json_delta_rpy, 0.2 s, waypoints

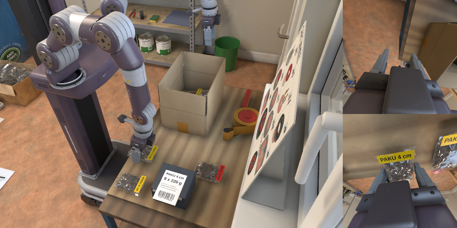R 342 -238 55, -20 2 -98, 1 -100 -2, 75. L 446 339 232, 7 0 -100, 0 -100 0, 60. Base. Camera 743 -815 896, -30 66 -69, 93 36 -6

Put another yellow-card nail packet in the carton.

{"right": {"position": {"x": 6.0, "y": 5.7, "z": 48.1}, "rotation": {"roll": 1.1, "pitch": -1.1, "yaw": 9.8}, "grip": 0.71}, "left": {"position": {"x": -0.8, "y": 0.9, "z": 0.1}, "rotation": {"roll": 0.5, "pitch": -0.2, "yaw": 0.1}}, "base": {"forward": -0.1, "left": 0.0, "turn_left": 0.0}}
